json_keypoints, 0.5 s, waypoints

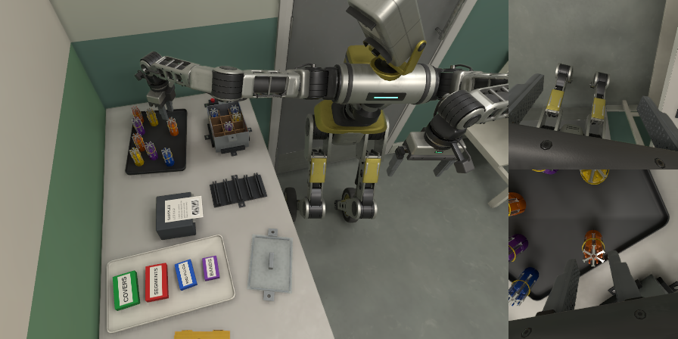R 13 -726 115, 0 1 -100, -96 28 0, 35. L 403 -7 300, 0 0 -100, 0 -100 0, 110. Base. Camera 852 -421 934, -58 1 -81, 0 100 1
{"right": {"points": [13.0, -726.7, 235.0, 39.3, -733.4, 115.0, -13.4, -718.3, 115.1]}, "left": {"points": [403.4, -6.8, 419.6, 403.3, -71.9, 299.7, 403.4, 58.1, 299.6]}, "base": [0.0, 0.0, 0.000]}

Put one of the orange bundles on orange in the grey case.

{"right": {"points": [13.4, -726.6, 222.2, 42.1, -734.5, 102.2, -15.4, -718.0, 102.2]}, "left": {"points": [403.3, -7.1, 419.6, 403.4, -71.9, 299.5, 403.5, 58.1, 299.7]}}
